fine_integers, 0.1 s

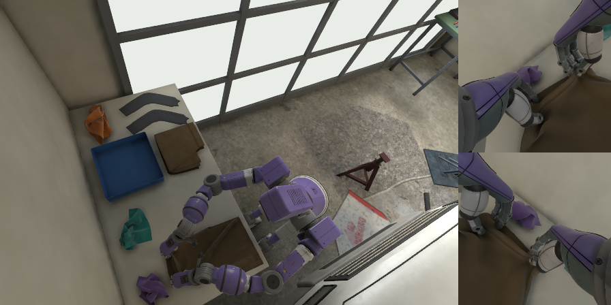R 716 -149 28, 4 7 -100, 100 7 4, 0, tips 18 46 121, 25 57 125, 3 54 123, -13 52 122. L 731 -23 24, 4 -8 -100, -96 28 -6, 24, tips 15 -25 125, 21 -64 125, 4 -63 125, -12 -64 122. Base. Camera 729 39 1469, -36 -32 -87, -83 54 15
71627,-14882,2816,-21322,-22793,-1156,0,1768,4639,12100,2546,5730,12527,324,5362,12348,-1269,5159,12174,73079,-2304,2435,18706,-25001,1445,2351,1474,-2539,12456,2080,-6448,12474,418,-6333,12542,-1236,-6424,12189,0,0,0

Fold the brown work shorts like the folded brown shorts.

71618,-14858,2817,-21318,-22792,-1162,0,1975,7094,10681,1978,3734,11619,485,4716,12006,-1268,5218,12164,73338,-2433,2634,18643,-24899,1254,2688,1474,-2639,12456,2063,-6833,12571,414,-6816,12551,-1236,-6857,12189,-1,-8,0
